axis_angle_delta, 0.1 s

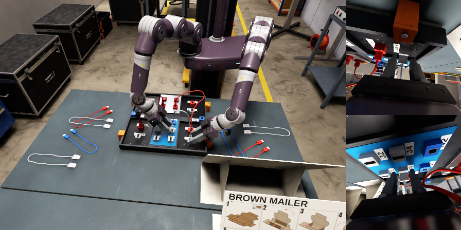R 410 -350 81, 14 57 -81, -97 24 0, 36. L 479 -243 72, -18 -69 -70, 97 -25 0, 36. Base. Camera 1112 -435 837, -72 11 -69, 15 99 0

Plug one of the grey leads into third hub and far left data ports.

right position: 0.0 0.0 0.1; rotation: -0.99 -0.12 -0.05 0.2
left position: 0.0 0.0 0.0; rotation: 0.67 -0.74 -0.05 0.2
base: 0.0 0.0 0.0
